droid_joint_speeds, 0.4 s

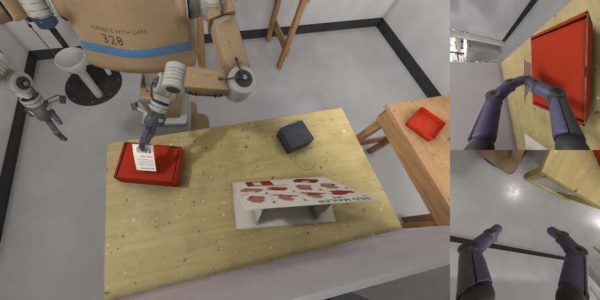R joints 102 59 -113 134 -73 -15 133, 313 -335 130, 17 0 -98, 86 50 15, 80, tips 0 -49 146, 0 48 147. L joints 71 21 -80 121 -66 -56 152, 425 20 197, 63 -44 -64, -68 8 -73, 0, tips 0 5 145, 0 -6 146. Torso joints 547. Base. Camera 747 265 889, -40 6 -91, 4 100 5

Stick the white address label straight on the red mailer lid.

[0.00, 0.00, 0.00, 0.00, 0.00, 0.00, 0.01, 0.36, 0.000, 0.000, 0.000, 0.000, 0.000, 0.000, -0.19, -0.10, -0.09, -0.28, 0.45, -0.01, -0.47, 1.00, 0.000, 0.000, 0.000, 0.000, 0.000, 0.000, 0.000, 0.000, 0.000, 0.000]
